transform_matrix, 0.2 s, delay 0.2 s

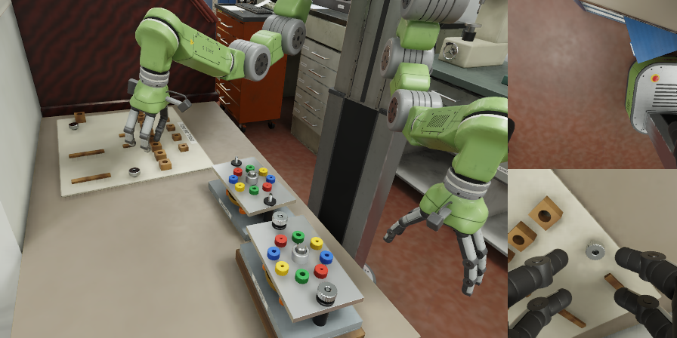R 621 -128 119, 14 -19 -97, 78 62 -1, 36, tips 18 -26 147, 18 26 147, -18 26 146, -18 -26 147. L 358 467 72, 0 0 -100, 0 -100 0, 126, tips 18 74 147, 18 -74 147, -18 -74 147, -18 74 147. Base. Camera 914 590 520, -57 -63 -53, -77 64 7
right matrix: -0.607 0.782 0.138 0.621 0.760 0.623 -0.188 -0.128 -0.233 -0.010 -0.972 0.119; gripper: 0.036; thumb: 0.018 -0.026 0.147; index: 0.018 0.026 0.147; middle: -0.018 0.026 0.146; ring: -0.018 -0.026 0.147
left matrix: 1.000 0.000 -0.001 0.358 0.000 -1.000 -0.002 0.467 -0.001 0.002 -1.000 0.072; gripper: 0.126; thumb: 0.018 0.074 0.147; index: 0.018 -0.074 0.147; middle: -0.018 -0.074 0.147; ring: -0.018 0.074 0.147
base: 0.000 0.000 0.000

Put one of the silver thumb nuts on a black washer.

right matrix: -0.610 0.782 0.130 0.657 0.764 0.624 -0.166 -0.169 -0.211 -0.003 -0.977 0.066
left matrix: 1.000 0.000 -0.002 0.358 0.000 -1.000 -0.002 0.467 -0.002 0.002 -1.000 0.072
